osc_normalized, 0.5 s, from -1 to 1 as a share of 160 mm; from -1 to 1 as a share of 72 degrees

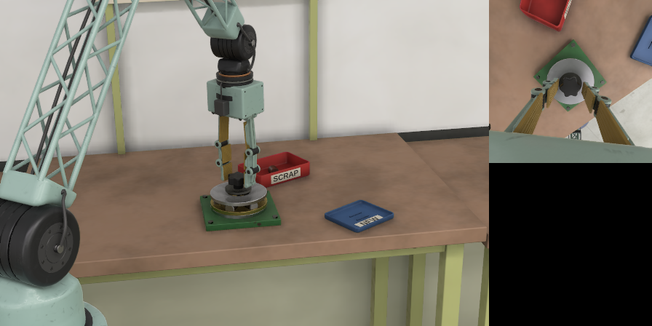R 762 17 109, 0 0 -100, -18 -98 0, 65. Base. Camera -859 -988 871, 80 48 -36, 51 -86 -3

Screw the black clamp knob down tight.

[0.000, 0.000, 0.000, 0.001, 0.000, 0.613, 0.27, 0.000, 0.000, 0.000]
